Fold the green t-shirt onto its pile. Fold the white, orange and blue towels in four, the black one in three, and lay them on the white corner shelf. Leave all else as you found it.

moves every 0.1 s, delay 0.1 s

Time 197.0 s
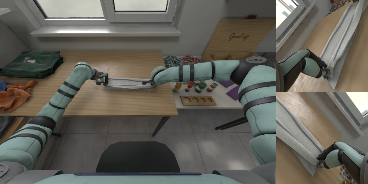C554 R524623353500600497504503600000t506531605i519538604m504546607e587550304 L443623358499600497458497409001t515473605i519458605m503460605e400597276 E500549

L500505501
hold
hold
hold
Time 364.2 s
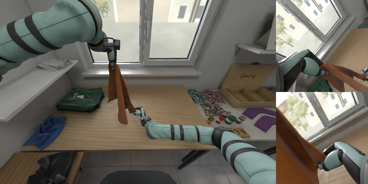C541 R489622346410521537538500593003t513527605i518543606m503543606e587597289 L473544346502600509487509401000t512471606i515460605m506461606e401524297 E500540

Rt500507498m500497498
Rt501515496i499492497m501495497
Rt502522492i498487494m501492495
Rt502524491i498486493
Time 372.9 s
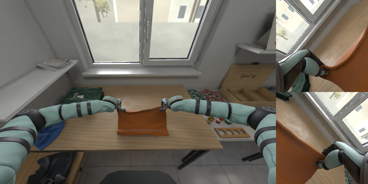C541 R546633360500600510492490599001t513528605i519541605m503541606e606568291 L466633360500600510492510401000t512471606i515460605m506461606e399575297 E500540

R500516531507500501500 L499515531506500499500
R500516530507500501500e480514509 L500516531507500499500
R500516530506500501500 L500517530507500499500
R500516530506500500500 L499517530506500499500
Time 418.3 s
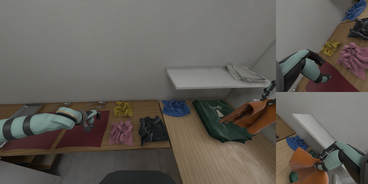C541 R624563312500600507502493600005t514523606i521539604m504542606e628540214 L439619323500600500479500402036t513485604i517436605m503437605e369559267 E500540

B500500512
hold
hold
hold
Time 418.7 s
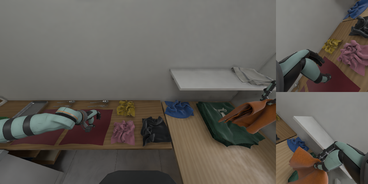C541 R624563312500600507502493600005t514523606i521539604m504542606e629540216 L439618323500600500479500402036t513485604i517436605m503437605e369559265 E500540

hold
hold
B502499500
B510494500
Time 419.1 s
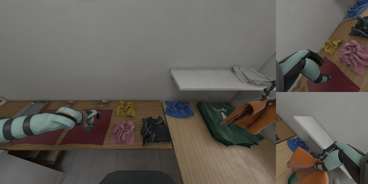C541 R624563312500600507502493600005t514523606i521539604m504542606e629540216 L439618323500600500479500402036t513485604i517436605m503437605e369559266 E500540

B523485500
B534478499
B539475499
B538476499
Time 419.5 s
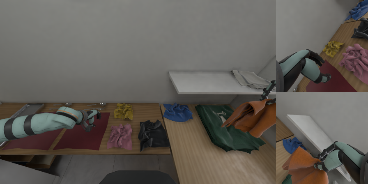C540 R624562313500600508502492600005t514523606i521539604m504542606e629540217 L440618324500600501478501402036t513485604i517436605m503437605e370559266 E500540

B530480499
B518488500
hold
hold
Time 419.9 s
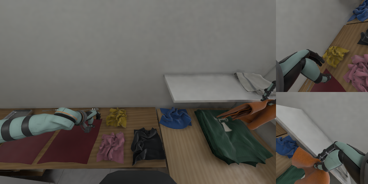C541 R623564310499600507502493600005t514523606i521539604m504542606e625541210 L438618320499600499479499402036t513485604i517436605m503437605e366558260 E500540

hold
hold
hold
hold
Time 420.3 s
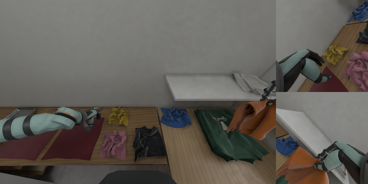C540 R624562313500600508502492600005t514523606i521539604m504542606e630541218 L439618324500600501479501402036t513485604i517436605m503437605e370559268 E500540

hold
hold
hold
hold
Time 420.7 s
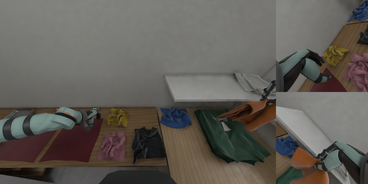C541 R624563312500600507502493600005t514523606i521539604m504542606e628540215 L439618322500600500479500402036t513485604i517436605m503437605e368559265 E500540

E499500
E486500
E459500
E426500
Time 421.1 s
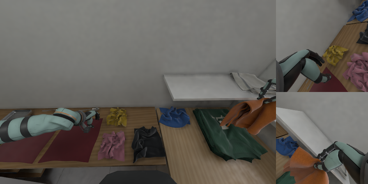C541 R621563316500600508498492600005t514523606i521539604m504542606e629540220 L436618321500600500482500402036t513485604i517436605m503437605e368559262 E498540

E398500
E386500
E391500
E415500
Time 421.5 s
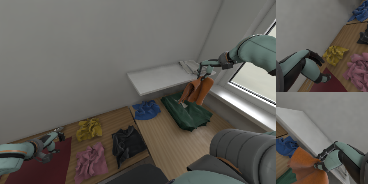C540 R573563359497600507457493590005t514523606i521539604m504542606e621540275 L403618286500600500524500403036t513485604i517436605m503437605e366559204 E474540

E449500
hold
hold
hold
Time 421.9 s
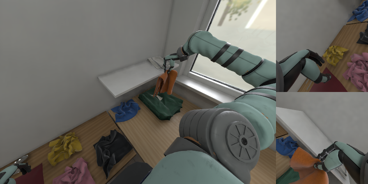C540 R541563373495600506437493578005t514523606i521539604m504542606e607541302 L392619263500600500546500411036t513485604i517436605m503437605e375559174 E460540

hold
hold
hold
hold
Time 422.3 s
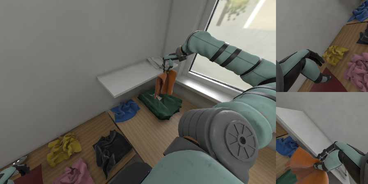C540 R540563373495600506437493577005t514523606i521539604m504542606e606541303 L392619262500600500547500411036t513485604i517436605m503437605e376559174 E460540

hold
hold
hold
hold
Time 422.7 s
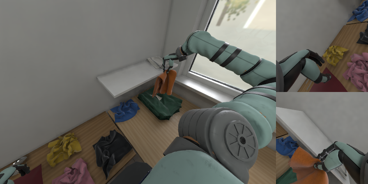C540 R540563373495600506437493577005t514523606i521539604m504542606e606541302 L392619262500600500547500412036t513485604i517436605m503437605e376559173 E460540

hold
hold
hold
hold
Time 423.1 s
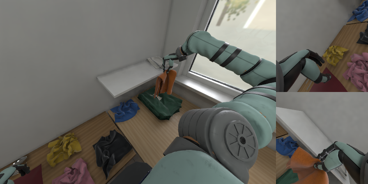C540 R540563373495600506437493577005t514523606i521539604m504542606e606541303 L392619262500600500547500412036t513485604i517436605m503437605e376559174 E460540

hold
hold
hold
hold
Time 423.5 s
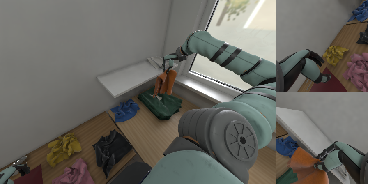C540 R540563373495600506437493577005t514523606i521539604m504542606e606541303 L392619262500600500547500411036t513485604i517436605m503437605e376559173 E460540

hold
hold
hold
hold
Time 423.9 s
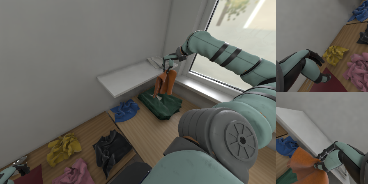C540 R540563373495600506437493577005t514523606i521539604m504542606e606541303 L392619262500600500547500412036t513485604i517436605m503437605e376559173 E460540

hold
hold
hold
hold
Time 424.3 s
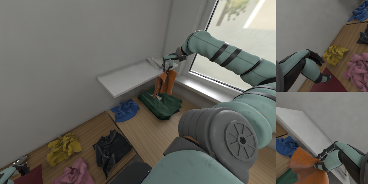C540 R540563373495600506437493577005t514523606i521539604m504542606e606541303 L392619262500600500547500411036t513485604i517436605m503437605e376559173 E460540

hold
hold
hold
hold
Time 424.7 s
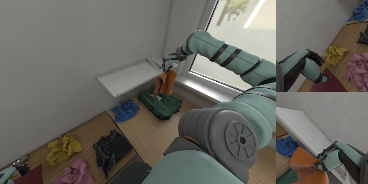C540 R540563373495600506437493577005t514523606i521539604m504542606e606541303 L392619262500600500547500412036t513485604i517436605m503437605e376559173 E460540

hold
hold
hold
hold
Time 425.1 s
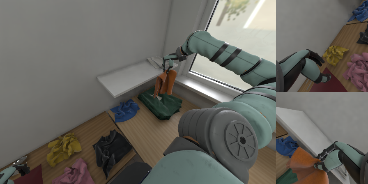C540 R540563373495600506437493577005t514523606i521539604m504542606e606541303 L392619262500600500547500411036t513485604i517436605m503437605e376559173 E460540

hold
hold
hold
R496498496
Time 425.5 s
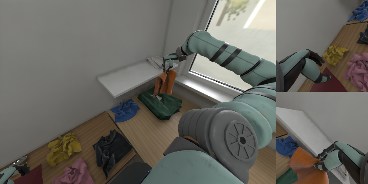C540 R540563373495600506437493577005t514523606i521539604m504542606e606541303 L392619262500600500547500412036t513485604i517436605m503437605e376559173 E460540

R491497492
R487495489499500499500
R483494487
R479494485499499499500
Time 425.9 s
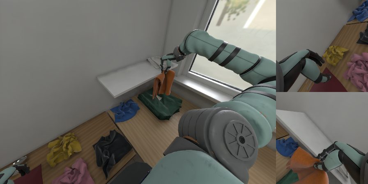C540 R536562370496600505437494577005t514523606i521539604m504542606e606539303 L392619262500600500547500412036t513485604i517436605m503437605e376559173 E460540

R476494485498499499500
R474494488498499499500
R473494493
R473494501
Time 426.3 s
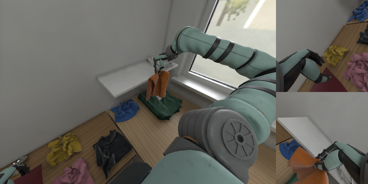C540 R525560365498600503436496577005t514523606i521539604m504542606e603534308 L392619262500600500547500412036t513485604i517436605m503437605e376559174 E460540

R474495509
R477498515
R480499519501500501500
R482500521502500501500
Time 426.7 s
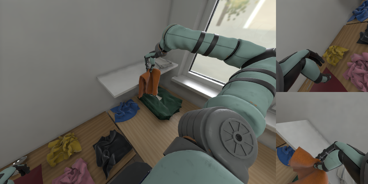C540 R514559370498600502436497577005t514523606i521539604m504542606e596528316 L392619262500600500547500412036t513485604i517436605m503437605e376559173 E460540

R482502521502500502500
R482503521503500502500
R483504521503500502500
R483505520503500502500
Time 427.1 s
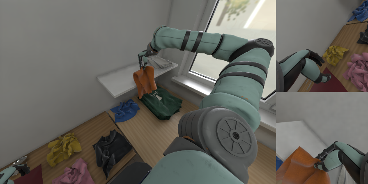C540 R505561380496600505436493577005t514523606i521539604m504542606e588523323 L392619262500600500547500412036t513485604i517436605m503437605e376559173 E460540

R484507520504500502500e483493511
R484507521504500503500
R483507520503500503500m500493496
R483508520503500502500
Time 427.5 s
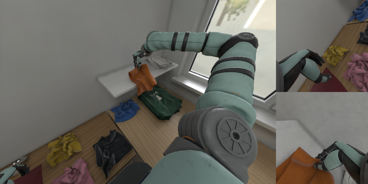C540 R497565390492599509437489576005t514523606i521539605m504542606e580521329 L392619262500600500547500412036t513485604i517436605m503437605e376559173 E460540

R484507521503500502500
R483506521
R483506521502500501500
R485506519502500501500
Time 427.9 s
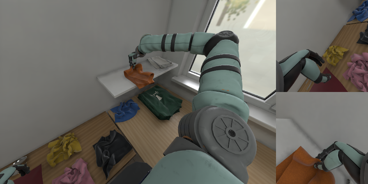C540 R489569399491599511437486576005t514523606i521539605m503542606e570520335 L392619262500600500547500412036t513485604i517436605m503437605e376559173 E460540

R488505516502500501500
R491503512502500501500
R494502508502500501500
R497500504
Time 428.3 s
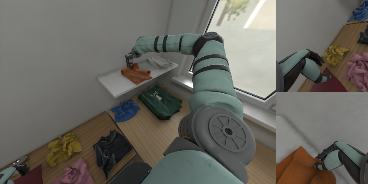C540 R484571406490599512437484576005t514523606i521539605m503542606e563522339 L393619262500600500547500412036t513485604i517436605m503437605e376559173 E460540

hold
hold
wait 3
R502498499
hold
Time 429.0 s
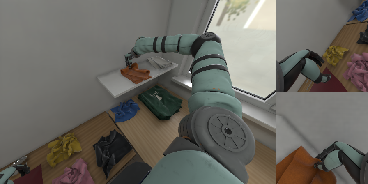C540 R483572407489599513437483576005t514523606i521539605m503542606e561522340 L392619262500600500547500412036t513485604i517436605m503437605e376559173 E460540

hold
hold
R498500503499500500500
R496502506499500499500e488499503
R495502506499500498500
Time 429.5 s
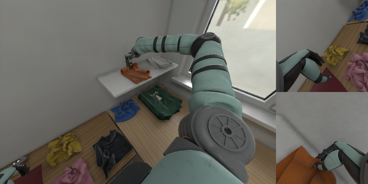C540 R483572408489599512437484576005t514523606i521539605m503542606e560522340 L392619262500600500547500411036t513485604i517436605m503437605e376559173 E460540

R496501505
R498500503499500500500
hold
hold
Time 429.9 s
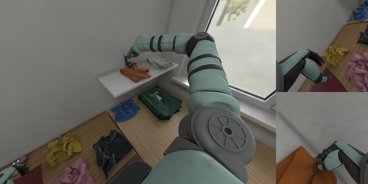C540 R482573410491599510437486576005t514523606i521539605m503542606e557522341 L393618262500600500547500411036t513485604i517436605m503437605e376559173 E460540

hold
R502497498
R502496498t500515496i496498499m500500498
R502496498t499501499i497512502m500513500
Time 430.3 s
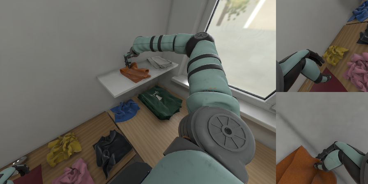C540 R482572410491599510437486576005t514523606i521539605m503542606e557522341 L393618262500600500547500412036t513485604i517436605m503437605e376559173 E460540

R502495497t499491499i498522501m500523500
R502495497t500488499i499521500m501519499
R502495497t500489499i498519498m501512499
R502495497t500495500i499508499
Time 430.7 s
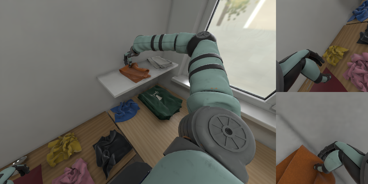C540 R482571409491599510437486576030t513518605i519558606m503562606e558522340 L393618262500600500547500411036t513485604i517436605m503437605e376559173 E460540

R502495497
R502495497i500499500
R502495497
R502495497
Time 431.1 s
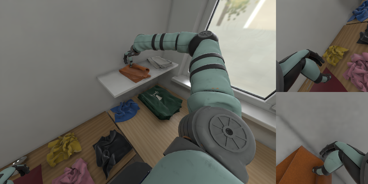C540 R483569409491599510437486576041t512512605i518566605m504566605e559521340 L393618262500600500547500412036t513485604i517436605m503437605e376559173 E460540

R502494497
R503489497
R504483496
R506476494
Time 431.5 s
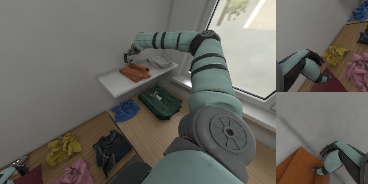C540 R484567408491599510437486576041t512512605i518566605m504566605e560520339 L393618262500600500547500412036t513485604i517436605m503437605e376559173 E460540

R509470491
R515471487500502499500
R520477484499503498500
R524482483498503498500
